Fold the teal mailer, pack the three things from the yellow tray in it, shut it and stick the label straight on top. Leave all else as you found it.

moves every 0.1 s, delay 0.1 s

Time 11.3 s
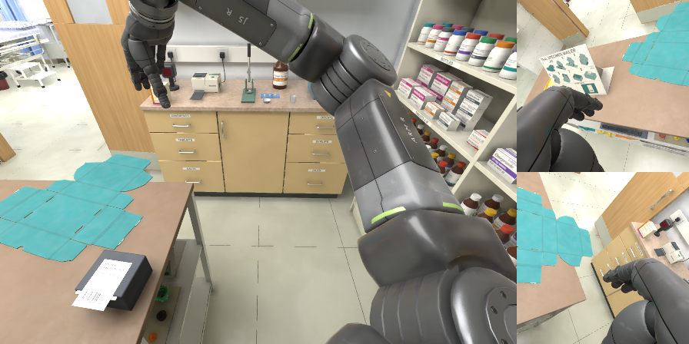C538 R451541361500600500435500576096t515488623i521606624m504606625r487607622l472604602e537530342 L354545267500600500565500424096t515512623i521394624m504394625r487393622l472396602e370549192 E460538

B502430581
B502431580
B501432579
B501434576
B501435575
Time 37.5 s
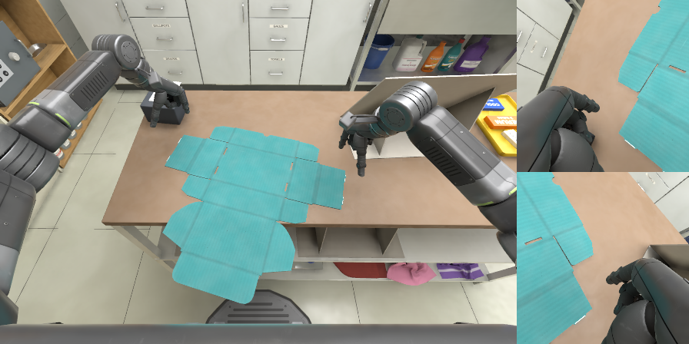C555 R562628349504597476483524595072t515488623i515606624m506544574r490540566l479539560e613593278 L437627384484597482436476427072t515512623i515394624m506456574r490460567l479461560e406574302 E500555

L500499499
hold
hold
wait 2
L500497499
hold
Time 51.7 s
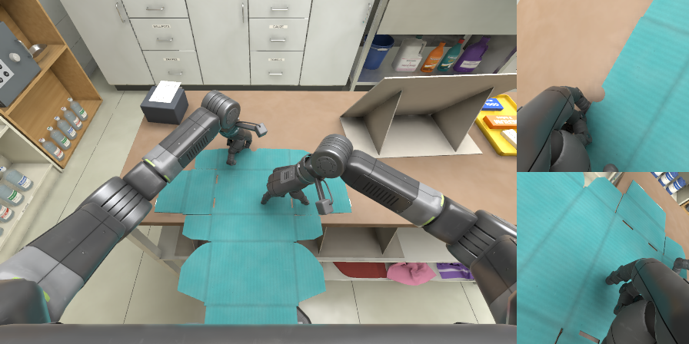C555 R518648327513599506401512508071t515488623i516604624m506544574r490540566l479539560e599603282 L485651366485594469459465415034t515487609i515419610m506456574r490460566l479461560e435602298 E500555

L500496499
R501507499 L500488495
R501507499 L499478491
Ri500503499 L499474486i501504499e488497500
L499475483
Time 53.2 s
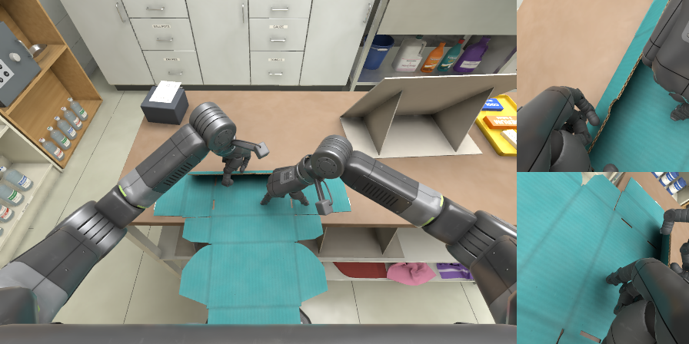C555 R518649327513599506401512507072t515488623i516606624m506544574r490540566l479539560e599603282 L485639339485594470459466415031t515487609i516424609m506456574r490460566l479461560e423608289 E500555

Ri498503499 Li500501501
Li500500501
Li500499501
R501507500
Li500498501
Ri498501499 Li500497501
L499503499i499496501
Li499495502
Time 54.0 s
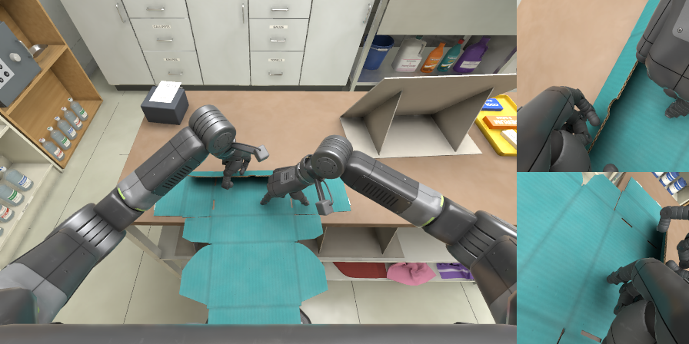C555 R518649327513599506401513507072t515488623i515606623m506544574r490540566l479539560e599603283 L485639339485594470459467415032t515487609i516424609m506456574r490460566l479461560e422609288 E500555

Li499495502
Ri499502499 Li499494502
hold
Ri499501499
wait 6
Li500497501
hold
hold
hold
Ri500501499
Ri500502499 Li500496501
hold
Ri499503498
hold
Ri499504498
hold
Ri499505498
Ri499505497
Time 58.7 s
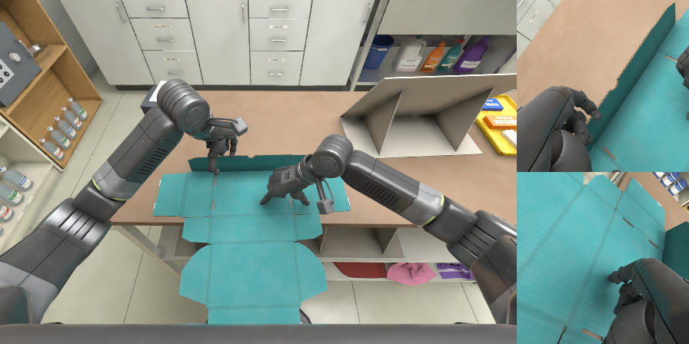C555 R519649327512599505401512505074t515488623i514609622m506544574r490540566l479539560e599603282 L477625343499596473464474411045t515493618i515409623m506456574r490460566l479461560e417606289 E500555

R504489512496487505500i501500500 L462500481502489480500t500503504
R507496520498484506500i501498501 L459502474501488477500t500504503i500498501
R509500529499483505500i501498501 L459503471501487476500t501506501i500497500
R510503531499485504500 L460504470502487474500t500505501i500497500
R508508527499489504500 L461506469503488473500t500505500i500497500
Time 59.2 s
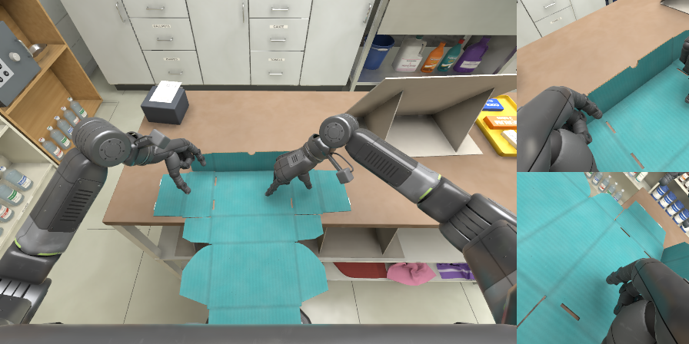C555 R522646337503600501402503479072t515488623i515605624m506544574r490540566l479539560e597599288 L459625332541589480477489403053t516499624i515406625m506456574r490460566l479461560e398612261 E500555

R506513517500493502500 L465507467504489473500t499504500i500497500
R503517506 L471509467505489473500t500504500i500496500e508505420
R501514501500499500500 L475512466506489473500t500505500i500496500e525509424
R502508499 L478517465507489473500t500504500i500496500e540511431
R502508499 L480521465508490473500t500504499i500497499e551512442
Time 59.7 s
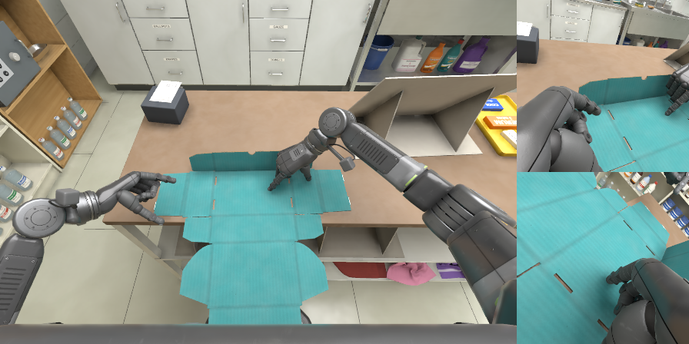C555 R523650344500600500404500471073t515486623i516606624m506544574r490540566l479539560e591599293 L444628316580560500495506400065t515507624i515399625m506456574r490460566l479461560e396614219 E500555

L483525465510490473500i500498499
Rt500502501 L487528466511491473500t500503499i500495499
Ri500499500 L491530467512493474500
L496532470513495473500e535511499
Rt500503501 L501534475514497473500t500501500e524513512
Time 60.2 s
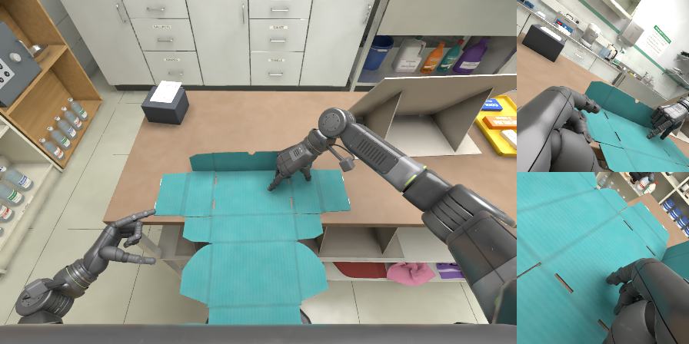C555 R523651344500600500404500471073t515486623i515605624m506544574r490540566l479539560e591599294 L437641298596515522519522404070t515511623i515395624m506456574r490460566l479461560e424620199 E500555

Ri500501500 L506538479513499474500e519517525
L510538484512500477500
Rt500504501 L515538487512501479500
L523533491511502482500
Rt500504502 L531529494509503485500
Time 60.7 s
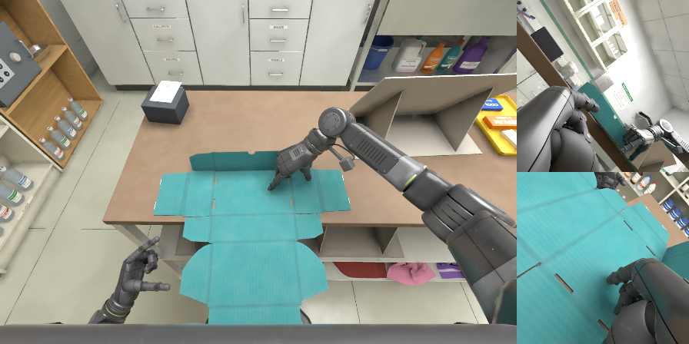C555 R523650344500600500404500471073t515487623i515606624m506544574r490540566l479539560e591599294 L441658288592468523533532411072t515512623i515395624m506456574r490460566l479461560e434628212 E500555

L542519498506503490500
L551507503
Rt500505502 L555499506e527500494
Rt500504502 L553497506e519498490
L546495504e511498487
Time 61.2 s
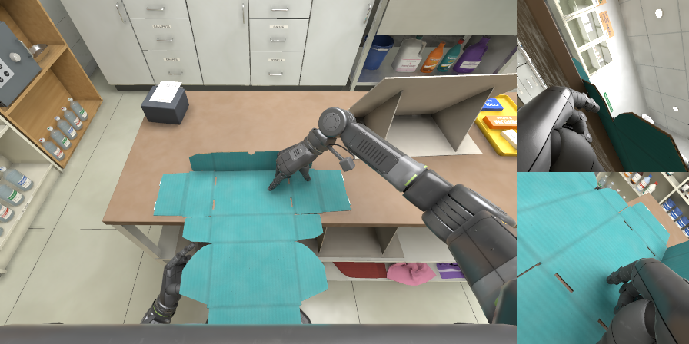C555 R523651344500600500404500471072t515488623i515606624m506544574r490540566l479539560e590599294 L465664288588456518535535413072t515512623i515395624m506456574r490460566l479461560e445631224 E500555

Ri501500500 L538492502e507497484
L525492502e504498488
Ri501499500 Le501498494
hold
L499500501
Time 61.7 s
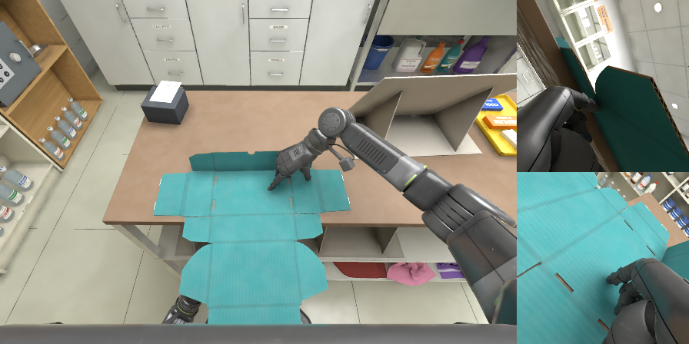C555 R523650344500600500404500471072t515487623i515606624m506544574r490540566l479539560e590599294 L478661288588456518535535413071t515512623i515395624m506456574r490460566l479461560e448630219 E500555

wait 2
Rt500505502 Li501500500
L500500502
L500500503
hold
Rt500506502
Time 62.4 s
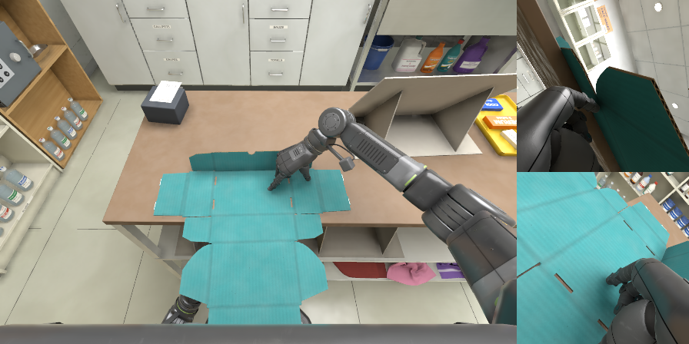C555 R523650344500600500404500471072t515487623i515605624m506544574r490540566l479539560e590599294 L478661289588456518535535413071t515512623i515395624m506456574r490460566l479461560e448630219 E500555

Li500501500
Ri500501499 Li500502501
Li500503501
Li501504501
Li501504501
Ri501502499 Li500498500
Li499495499
Ri501503498 Li499495498
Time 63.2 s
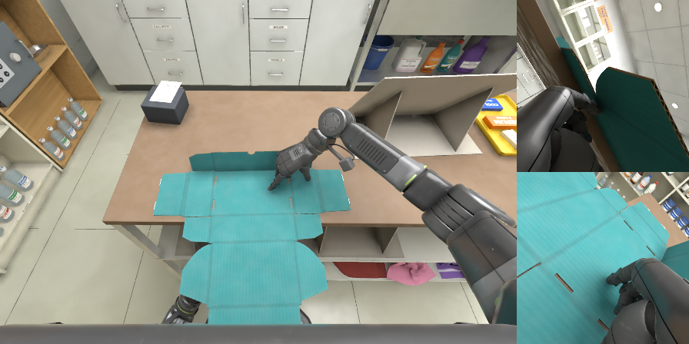C555 R523650344500600500404500471072t515487623i515605624m506544574r490540566l479539560e590599294 L478661289588456518535535413069t515512623i516399625m506456574r490460566l479461560e448630219 E500555

Rt501506501i500503498 L500498501i500496499
L499489502i500498499e497497489
Ri500504498 L499479503i501498499e497494478
L500472506498498504500e498491470
Rt500506502 L502470508497496508500i502498500e499489467
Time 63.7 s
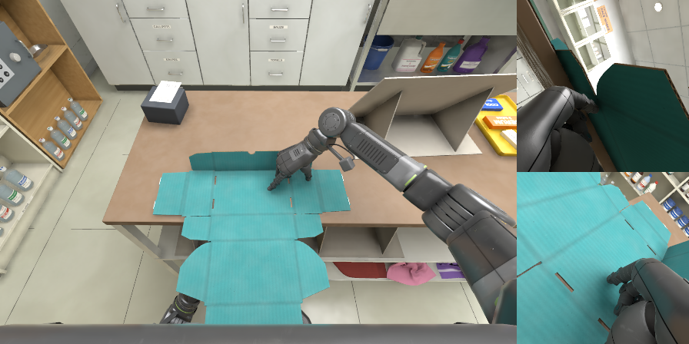C555 R523650344500600500404500471072t515488623i515607623m506544574r490540566l479539560e590599294 L478657289588456518535534413071t515512623i514396624m506456574r490460566l479461560e447629214 E500555

Rt500505502 L502472510496495512500i503498500e495488468
L502477512495495515500e494489471
L502481513495494516500i504499500e496489476
Rt500504501i502503498 L503484512496494516500i504497499
Ri503503498 L503486513496494517500i504495499
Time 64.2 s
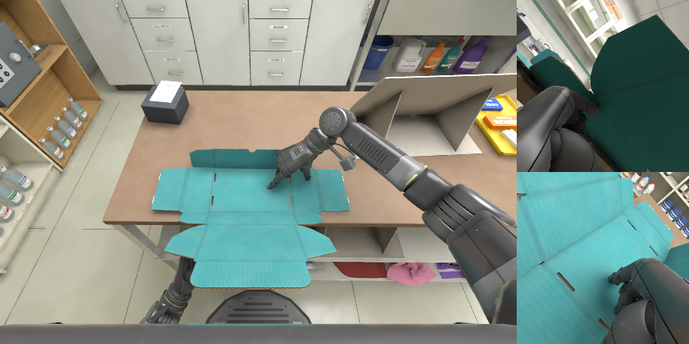C555 R523650345499600500404499471072t515489623i513607623m506544574r490540566l479539560e591599294 L479646294593478529535534413070t515512623i514398625m506456574r490460566l479461560e446623199 E500555

L503488514496493517500i504493498
Ri504503499 L503489517497493517500
L504491519497493517500i502493497e491496494
Rt500503501 L503492520495494516500e479498498
Ri504503499 L503495520493495516500i501494498e471499502
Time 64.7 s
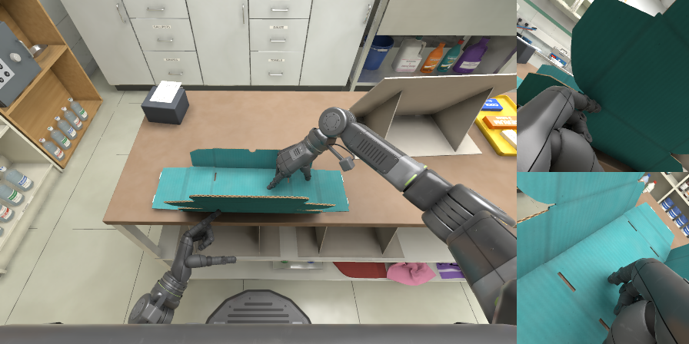C555 R523650345500600501404500471072t515489623i514608623m506544574r490540566l479539560e590599294 L480641302591509541534538414071t515512623i517395624m506456574r490460566l479461560e444619192 E500555

L501496522490498514500i500493497e452501512
Rt501504501 L500496522488501512500
L499497519488503510500
L500496517489503509500i498495498
L498498514490502509500i498495498
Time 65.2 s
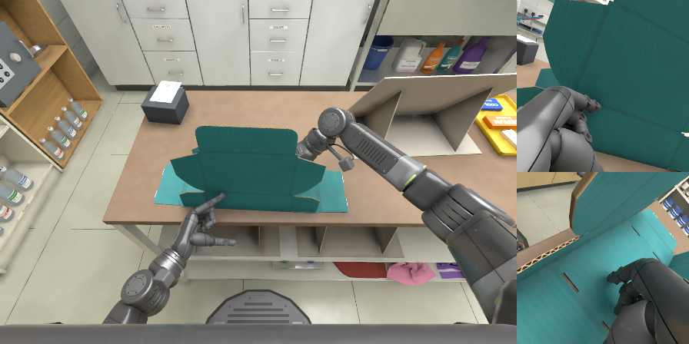C555 R523651345500600501404500471073t514488623i515608623m506544574r490540566l479539560e590599294 L481640312585536538527531409072t515512623i517394624m506456574r490460566l479461560e413618203 E500555

Rt502505502 L495502514488501511500i498495498
L495506513488501512500i498496498
L495506509491501509500
L498504504496501504500
Li497498499
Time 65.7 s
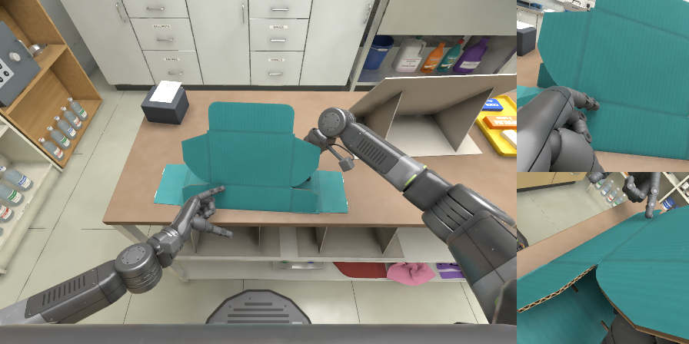C555 R523651344500600501404500471073t516488623i516608623m506544574r490540566l479539560e591599293 L479640316579555528521519404073t515512623i517392623m506456574r490460566l479461560e384604236 E500555

Li496499499
Rt501504501
Li496500499
hold
Ri501503498 L501502501i497500499
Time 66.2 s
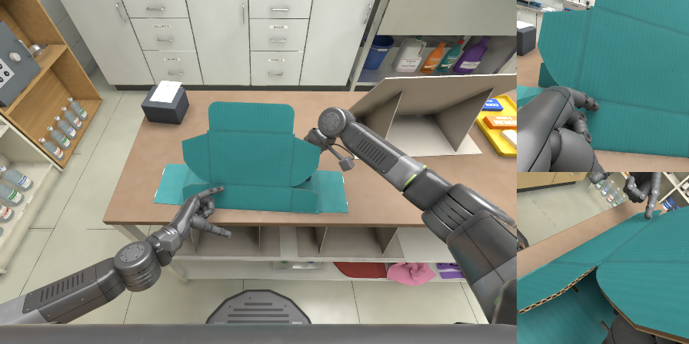C555 R523651345500600500404500471073t515488623i516608623m506544574r490540566l479539560e591599294 L479641317578556527520519404072t515512623i516393623m506456574r490460566l479461560e383603237 E500555

Ri501502498
Li498501500
Rt501505501 Li499503501
Li499505502
Li499506502
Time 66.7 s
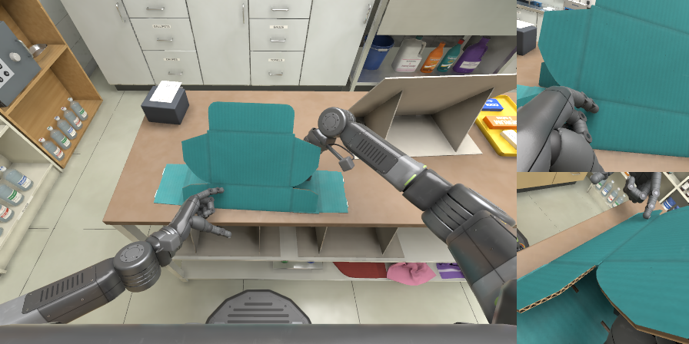C555 R523651344500600500404500471074t515487623i515608623m506544574r490540566l479539560e591599294 L479641316578556527520518404071t515512623i514396623m506456574r490460566l479461560e383603237 E500555

Rt501506501 Li500505502
Rt501505501 Li500504501
hold
Li501501500
Ri501501499 Li501499500
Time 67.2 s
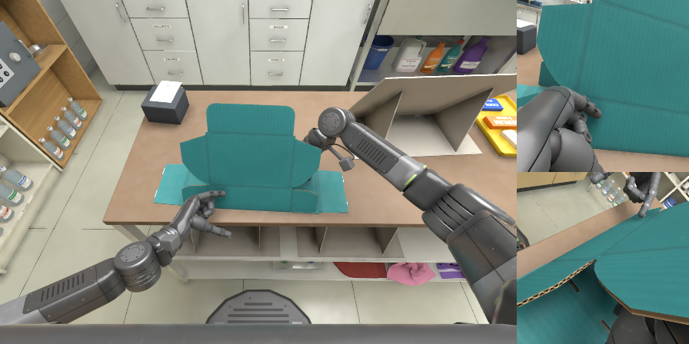C555 R523651344501600501404501471073t515488622i515609622m506544574r490540566l479539560e591599294 L479641316578556527520518404066t515512623i514405626m506456574r490460566l479461560e383603237 E500555

Rt501504501i501501499
hold
Li500497499
Ri501501499
Li501497499
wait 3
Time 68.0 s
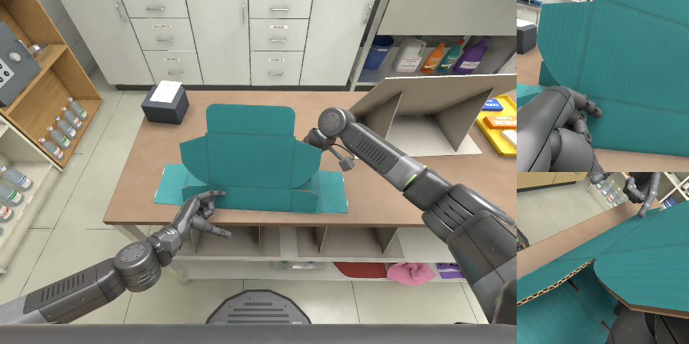C555 R523651344501600501404501471073t515487622i515608623m506544574r490540566l479539560e591599294 L479641316578556527521518404066t515512623i516405626m506456574r490460566l479461560e383603237 E500555

hold
Ri501501499 Li500498500
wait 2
Li500498500
Ri502501499
Ri502500499
hold
Li500497499
Li500496499
Li500495499
hold
Li500495499
hold
Li500495498
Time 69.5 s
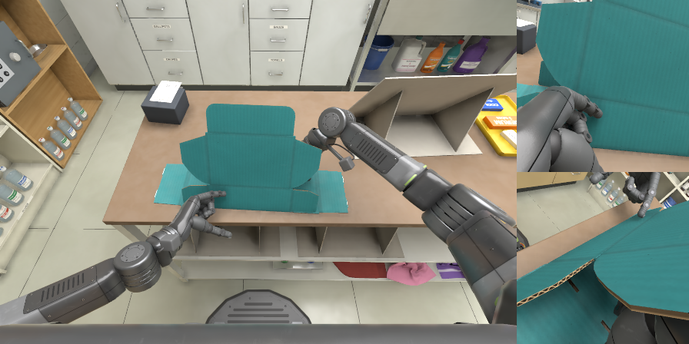C555 R523651344500600501404501471073t515488623i515608623m506544574r490540566l479539560e591599294 L479641316578556527520518404066t515512623i515405626m506456574r490460566l479461560e383603237 E500555

Li500494498
hold
hold
Li500495499
Li500496499
hold
Ri501500500 Li500497500
Li500498500
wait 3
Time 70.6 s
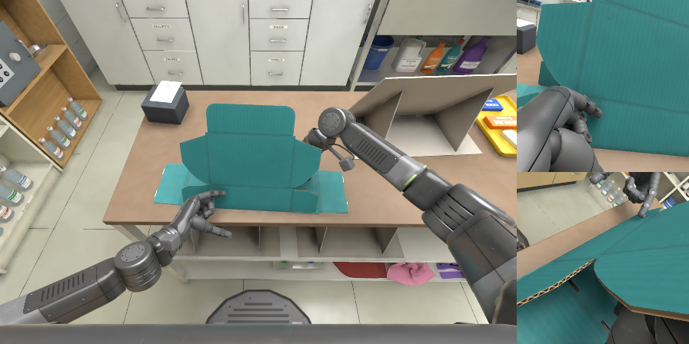C555 R523651344500600501404501471073t515488623i515608623m506544574r490540566l479539560e591599294 L479641316578556527520518404066t515512623i515405626m506456574r490460566l479461560e383603237 E500555

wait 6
Ri501499500
hold
hold
L497496501505502495500i500497499
L493494499509504489500
L490497493510505488500
L488504489508504491500
L484509486506502493500i500498500
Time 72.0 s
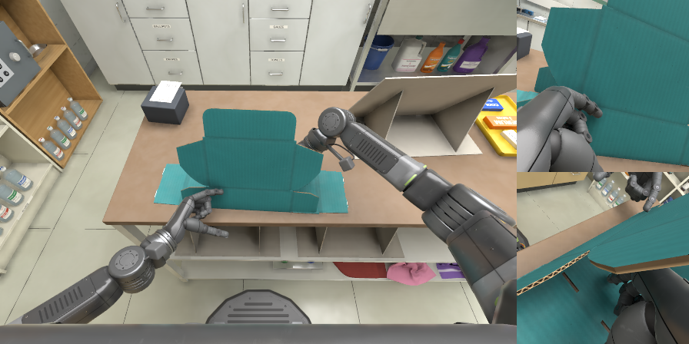C555 R523651344500600500404501471073t515488623i515608623m506544574r490540566l479539560e591599293 L477639315586543528518526405067t515512623i516404626m506456574r490460566l479461560e390609222 E500555

L482512482505502492500
L479513480505503493500i499500500
L471514486503504496500
L463515495500505500500
Ri502500499 L458515502496507506500i500498500
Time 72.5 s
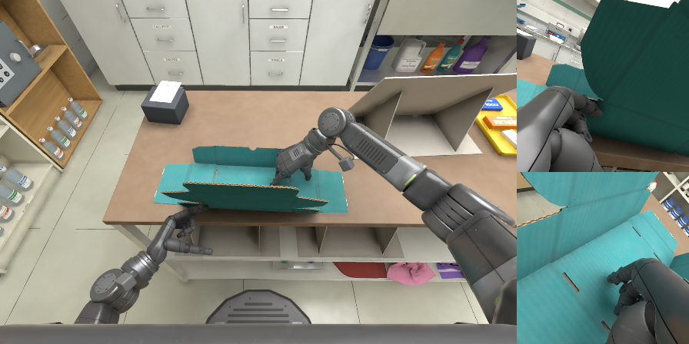C555 R523651345500600501404501471073t515488623i515608623m506544574r490540566l479539560e590599294 L466645306591531527517532407067t515512623i515404626m506456574r490460566l479461560e416617199 E500555

L460511507493509510500i500493499
L474502516493511511500i500492498
L490493525495513510500
L500489531498514509500i500496499
Rt502504500 L504485540503515508500
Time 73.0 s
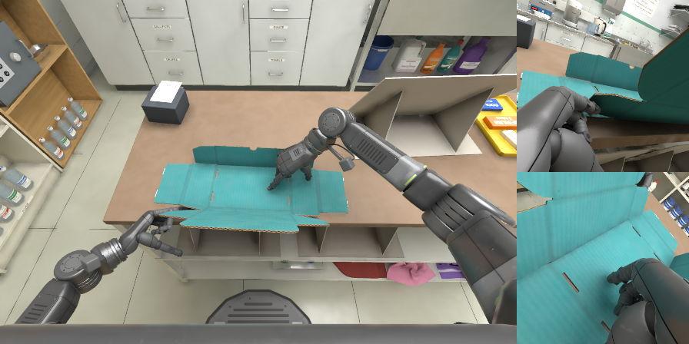C555 R524651345500600501404501471072t515488623i515607623m506544574r490540566l479539560e591599294 L451649309589546507496523403070t515512623i515398625m506456574r490460566l480463556e398611210 E500555

Ri503501499 L513490535503517506500i501494498
L520492525504515505500i501495498
L527494514504516506500i501496499
Ri499501499 L530495508503516507500
Rt498504501i499501499 L529497503503514507500
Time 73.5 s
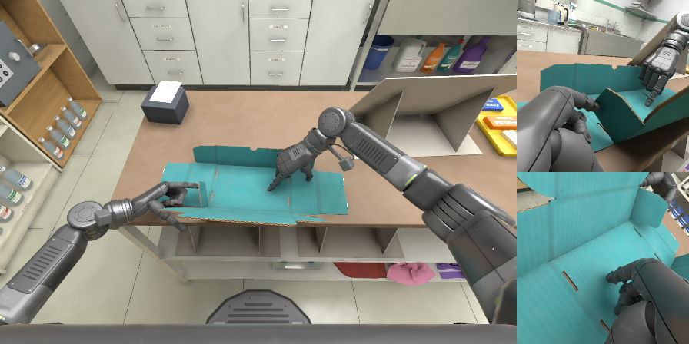C555 R523650344501600500404501471072t518488622i517608623m506544574r490540566l479539560e591599293 L457645322582556488469526409072t515512623i515394623m506456574r490460566l479461560e392612233 E500555

L527500499503512506500
Rt498504501 L523503493503510505500e501500513
L518504489502507504500i500501500
Rt497504501i499501499 L510503492501504502500
L504501497i500501500
